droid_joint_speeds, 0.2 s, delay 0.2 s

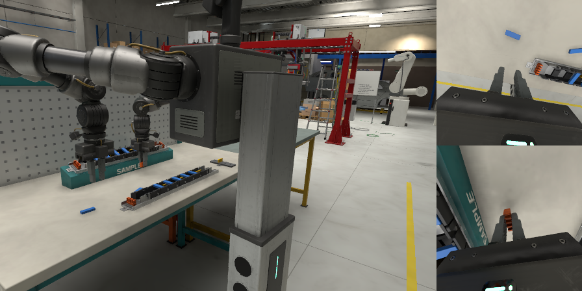R joints 82 -4 -109 46 -71 6 38, 613 -59 58, 0 -1 -100, -97 -25 0, 12. L joints 103 46 -123 139 -67 -12 4, 353 301 145, 0 0 -100, 11 -99 0, 22. Torso joints 853. Base. Camera -505 712 476, 62 -75 -23, -76 -64 4

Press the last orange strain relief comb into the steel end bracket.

[0.07, 0.65, -0.04, 1.14, 0.07, -0.25, -0.53, 1.00, 0.01, 0.01, 0.00, 0.00, 0.00, 0.01, -0.01, 0.80, -0.003, 0.000, 0.000, 0.00]
